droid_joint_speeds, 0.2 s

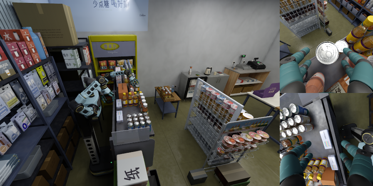R joints 22 142 28 96 -34 112 42, 282 -297 290, 21 -7 -97, -93 28 -22, 74, tips 18 -45 131, 19 45 131, -19 45 131, -19 -45 131. L joints -44 145 62 68 -52 66 -97, 631 177 195, 52 -37 -77, -57 -82 0, 82, tips 19 49 131, 19 -49 131, -19 -49 131, -19 49 131. Torso joints 930. Base. Camera 391 -1292 926, 17 85 -50, 98 -20 0

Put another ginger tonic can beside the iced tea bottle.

[-0.01, 0.01, 0.00, 0.00, 0.00, 0.00, 0.00, 0.34, 0.000, 0.000, 0.000, 0.000, 0.000, 0.000, 0.000, 0.000, 0.000, 0.000, 0.000, 0.000, 0.28, -0.36, -0.11, -0.01, -0.01, 0.26, -0.03, 0.27, 0.000, 0.000, 0.000, 0.000, 0.000, 0.000, 0.000, 0.000, 0.000, 0.000, 0.000, 0.000, 0.000, 0.000, 0.000, 0.00]
